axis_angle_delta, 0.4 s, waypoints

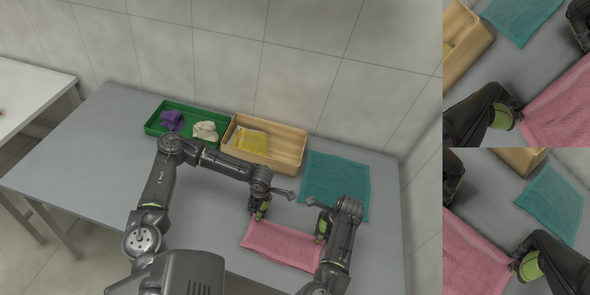R 571 87 25, -36 -27 -89, 64 63 -44, 0, tips 16 30 124, 21 46 124, 4 45 124, -13 47 121, -28 49 109. L 438 249 22, -37 -28 -88, -75 -47 46, 0, tips 15 -35 125, 21 -51 126, 5 -51 126, -13 -47 122, -28 -49 109. Base. Camera 41 -132 972, 34 58 -74, 88 -48 3

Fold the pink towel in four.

right position: 0.1 -0.1 0.0; rotation: 0.28 -0.96 -0.08 1.1; gripper: 0.0; thumb: 0.3 3.4 -1.5; index: -0.2 -1.8 -0.9; middle: 0.0 -0.7 -0.4; ring: 0.0 0.0 0.0; little: 0.0 0.0 0.0
left position: 0.0 0.0 0.0; rotation: -0.05 -0.98 -0.21 0.1; gripper: 0.0; thumb: 0.5 -3.8 -1.8; index: -0.2 2.0 -0.9; middle: 0.0 1.0 -0.5; ring: 0.0 0.0 0.0; little: 0.0 0.0 0.0
base: 0.0 0.0 0.0
